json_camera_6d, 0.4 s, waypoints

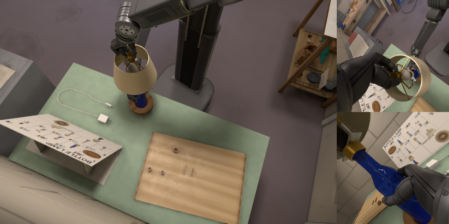R -130 -78 1111, 68 69 -24, -73 62 -28, 47, tips 13 7 104, 18 66 105, 3 66 105, -10 68 102, -23 71 92. L -134 -203 844, 24 53 81, 80 36 -47, 17, tips 13 -23 104, 20 -52 106, 5 -54 105, -8 -33 50, -18 -33 45. Base. Camera 1126, 2 -39 -92
{"right": {"position": [-0.130, -0.078, 1.111], "rotation": [0.043, -0.365, -0.930, -0.733, 0.621, -0.277], "gripper": 0.047, "thumb": [0.013, 0.007, 0.104], "index": [0.018, 0.066, 0.105], "middle": [0.003, 0.066, 0.105], "ring": [-0.010, 0.068, 0.102], "little": [-0.023, 0.071, 0.092]}, "left": {"position": [-0.134, -0.203, 0.844], "rotation": [0.545, -0.766, 0.342, 0.804, 0.360, -0.474], "gripper": 0.017, "thumb": [0.013, -0.023, 0.104], "index": [0.020, -0.052, 0.106], "middle": [0.005, -0.054, 0.105], "ring": [-0.008, -0.033, 0.050], "little": [-0.018, -0.033, 0.045]}, "base": [0.000, 0.000, 0.000]}

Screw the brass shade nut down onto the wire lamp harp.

{"right": {"position": [-0.130, -0.078, 1.111], "rotation": [0.042, -0.364, -0.930, -0.733, 0.622, -0.276], "gripper": 0.032, "thumb": [0.012, 0.024, 0.103], "index": [0.017, 0.058, 0.105], "middle": [0.004, 0.063, 0.105], "ring": [-0.010, 0.065, 0.102], "little": [-0.023, 0.069, 0.092]}, "left": {"position": [-0.134, -0.202, 0.844], "rotation": [0.717, -0.634, 0.289, 0.669, 0.510, -0.541], "gripper": 0.001, "thumb": [0.015, -0.042, 0.098], "index": [0.018, -0.040, 0.102], "middle": [0.005, -0.046, 0.102], "ring": [-0.008, -0.034, 0.049], "little": [-0.018, -0.034, 0.044]}, "base": [0.000, 0.000, 0.000]}
